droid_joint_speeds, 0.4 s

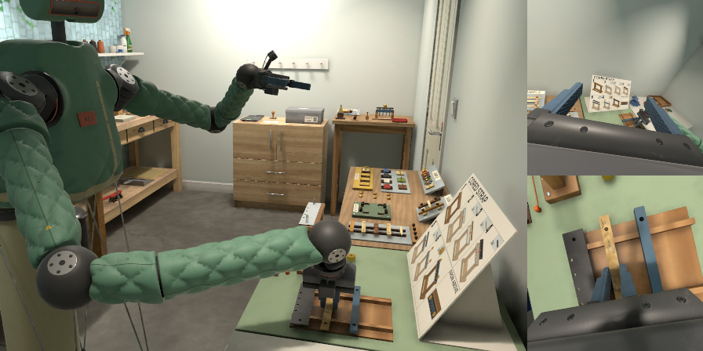R joints 50 37 -48 79 -102 85 -62, 894 -263 26, 0 41 -91, 100 -1 0, 17. L joints 42 63 -28 135 38 -42 -128, 719 243 477, 87 -49 -7, -47 -87 16, 110. Torso joints 761. Base. Camera 961 -1217 597, -22 94 -27, 97 23 1

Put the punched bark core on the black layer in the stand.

[0.03, 0.01, 0.00, 0.03, 0.02, 0.03, 0.03, 1.00, 0.00, 0.00, 0.00, 0.00, 0.00, 0.00, 0.00, 0.00, 0.000, 0.000, 0.000, 0.000]
